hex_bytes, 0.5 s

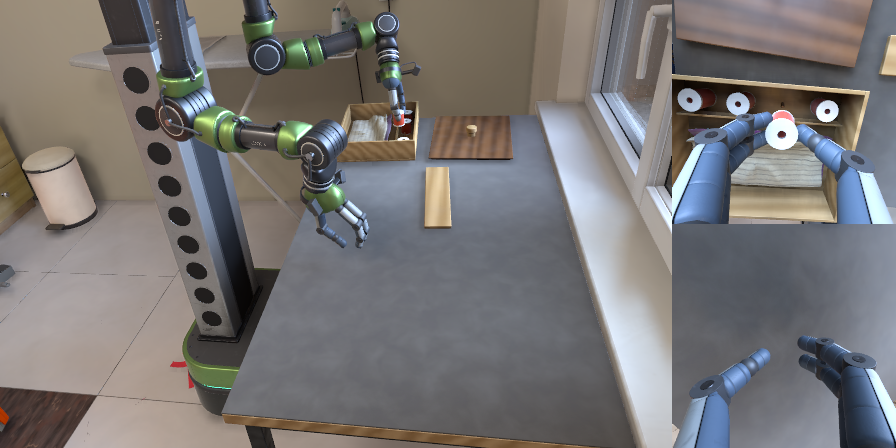R -42 667 941, 40 92 -7, 82 -39 -42, 30, tips 0 -24 145, 12 23 147, -12 23 147. L 115 629 1503, 14 99 -2, -17 0 -99, 24, tips 0 20 145, 12 -21 146, -12 -21 146. Base. Camera 729, -6 55 83, 99 11 0

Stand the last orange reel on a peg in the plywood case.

800800800800800800C288008008008008008008008008007F7809841800800800ED4800800800800800800800800800800800800
